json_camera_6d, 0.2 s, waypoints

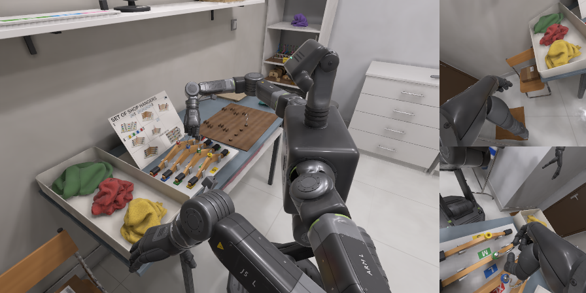R -111 -45 1154, 0 83 56, 6 56 -83, 10, tips 18 29 106, 18 65 108, 6 44 74, -10 40 66, -21 39 60. L -119 253 535, 0 82 57, 98 10 -15, 96, tips 15 12 123, 21 -106 124, 4 -106 125, -13 -107 122, -28 -104 102. Base. Camera 806, 0 -82 -57
{"right": {"position": [-0.111, -0.045, 1.154], "rotation": [0.998, -0.031, 0.048, 0.057, 0.562, -0.825], "gripper": 0.010, "thumb": [0.018, 0.029, 0.106], "index": [0.018, 0.065, 0.108], "middle": [0.006, 0.044, 0.074], "ring": [-0.010, 0.040, 0.066], "little": [-0.021, 0.039, 0.060]}, "left": {"position": [-0.119, 0.253, 0.535], "rotation": [0.177, -0.561, 0.809, 0.984, 0.098, -0.148], "gripper": 0.096, "thumb": [0.015, 0.012, 0.123], "index": [0.021, -0.106, 0.124], "middle": [0.004, -0.106, 0.125], "ring": [-0.013, -0.107, 0.122], "little": [-0.028, -0.104, 0.102]}, "base": [0.000, 0.000, 0.000]}

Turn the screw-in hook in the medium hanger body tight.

{"right": {"position": [-0.111, -0.035, 1.162], "rotation": [0.988, 0.082, -0.127, -0.152, 0.563, -0.812], "gripper": 0.011, "thumb": [0.018, 0.029, 0.106], "index": [0.018, 0.064, 0.108], "middle": [0.006, 0.044, 0.075], "ring": [-0.010, 0.040, 0.066], "little": [-0.021, 0.039, 0.060]}, "left": {"position": [-0.119, 0.254, 0.536], "rotation": [0.177, -0.562, 0.808, 0.984, 0.098, -0.148], "gripper": 0.096, "thumb": [0.015, 0.012, 0.123], "index": [0.021, -0.106, 0.124], "middle": [0.004, -0.106, 0.125], "ring": [-0.013, -0.107, 0.122], "little": [-0.028, -0.104, 0.102]}, "base": [0.000, 0.000, 0.000]}
